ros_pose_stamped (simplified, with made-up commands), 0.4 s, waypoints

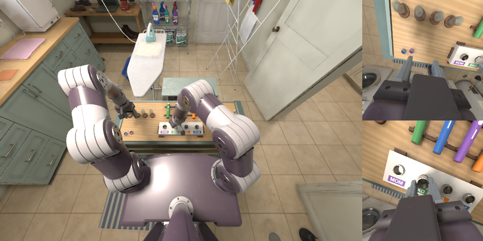R 411 42 95, 23 15 -96, 54 -84 0, 31. L 426 329 189, 0 0 -100, 0 -100 0, 52. Base. Head 0 60. Camera 9 2 862, 50 0 -87, 0 -100 0
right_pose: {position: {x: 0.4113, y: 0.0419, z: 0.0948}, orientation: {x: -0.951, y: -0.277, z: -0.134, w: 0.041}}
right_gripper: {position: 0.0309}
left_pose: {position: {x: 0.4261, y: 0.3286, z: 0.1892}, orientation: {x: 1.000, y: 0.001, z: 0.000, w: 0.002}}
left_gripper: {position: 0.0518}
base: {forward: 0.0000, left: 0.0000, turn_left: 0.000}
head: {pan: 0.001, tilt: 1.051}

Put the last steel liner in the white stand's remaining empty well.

right_pose: {position: {x: 0.4115, y: 0.0424, z: 0.0848}, orientation: {x: -0.951, y: -0.277, z: -0.131, w: 0.042}}
right_gripper: {position: 0.0260}
left_pose: {position: {x: 0.4261, y: 0.3279, z: 0.1895}, orientation: {x: 1.000, y: -0.003, z: 0.003, w: 0.004}}
base: {forward: 0.0000, left: 0.0007, turn_left: 0.000}
